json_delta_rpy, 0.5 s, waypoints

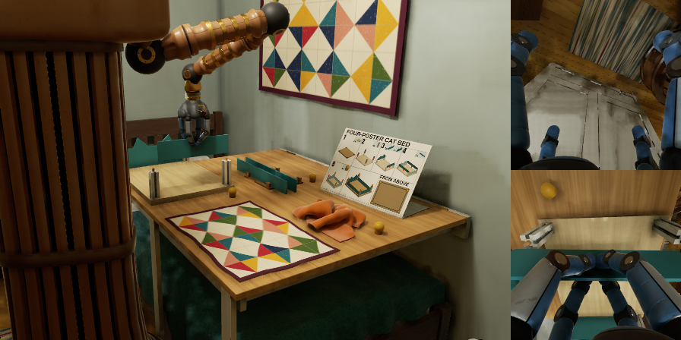R 391 -410 226, 0 -1 -100, 44 90 -1, 5, tips 0 -12 178, 11 -1 177, -2 13 178, -13 1 178. L 664 328 39, 0 0 -100, 0 -100 0, 195, tips 0 110 179, 110 0 179, 0 -110 179, -110 0 179. Base. Camera -1393 -290 645, 94 -20 -29, -20 -98 2

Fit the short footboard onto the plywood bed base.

{"right": {"position": {"x": -15.4, "y": 12.7, "z": -21.5}, "rotation": {"roll": 0.1, "pitch": 0.1, "yaw": 1.5}, "grip": 0.00, "thumb": {"thumb_x": -4.0, "thumb_y": 23.0, "thumb_z": -16.0}, "index": {"index_x": -27.0, "index_y": 17.0, "index_z": -20.0}, "middle": {"middle_x": 10.0, "middle_y": -32.0, "middle_z": -25.0}, "ring": {"ring_x": 34.0, "ring_y": -17.0, "ring_z": -27.0}}, "left": {"position": {"x": -0.3, "y": -0.2, "z": 0.3}, "rotation": {"roll": 0.0, "pitch": -0.1, "yaw": 0.0}}, "base": {"forward": -0.1, "left": 0.0, "turn_left": 0.0}}
